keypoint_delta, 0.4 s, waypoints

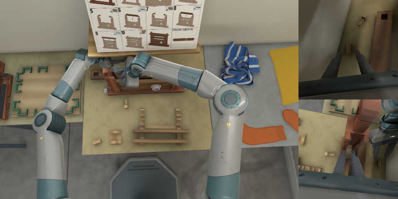R -135 940 314, -43 90 4, -3 -6 100, 17. L -160 1054 502, 52 76 38, 37 20 -91, 49. Base. Camera 1110, 0 97 23, 100 0 0

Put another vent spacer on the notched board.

R498502500501501483500499517 L500500500 B500500500
